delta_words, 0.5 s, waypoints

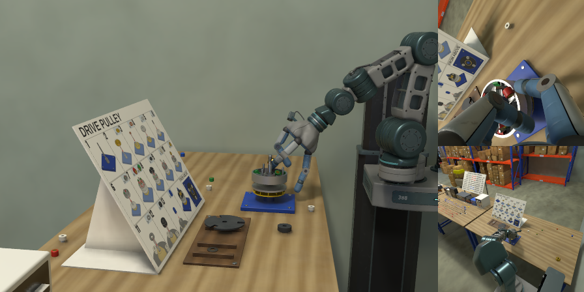R 166 363 1478, -70 71 -3, 70 68 -22, 53, tips 0 29 121, 20 0 158, 0 100 154, -20 0 158. Base. Camera 473, 0 21 98, 100 -1 0

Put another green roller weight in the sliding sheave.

R left 7 up 4 near 1 close 1t500500500i500500501m500500500r500500500 B500500500
